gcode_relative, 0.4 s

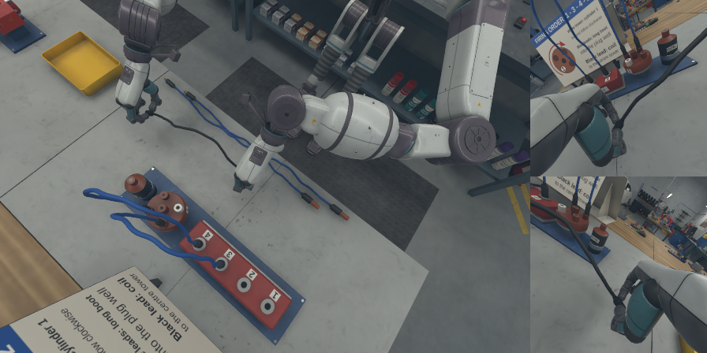R 860 -285 58, -1 3 -100, 100 7 -1, 2, tips 24 42 133, 27 73 135, 9 56 78. L 815 89 59, 2 -2 -100, -97 -22 -1, 2, tips 24 -42 133, 28 -73 135, 9 -56 78. Base. Camera 994 231 719, -31 -16 -94, -64 77 8

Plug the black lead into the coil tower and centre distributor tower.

T1 G91 G1 X5.2 Y27.9 Z24.0 A15.1 B1.2 C-0.1 S0.0
T1 M100 (thumb) 0.4 2.5 -0.5
T1 M100 (index) 0.1 -1.0 -0.5
T2 G91 G1 X22.8 Y-23.6 Z22.8 A-15.2 B-3.0 C-3.8 S0.0
T2 M100 (thumb) -0.1 -1.2 -1.0
T2 M100 (index) -0.1 1.5 -1.0
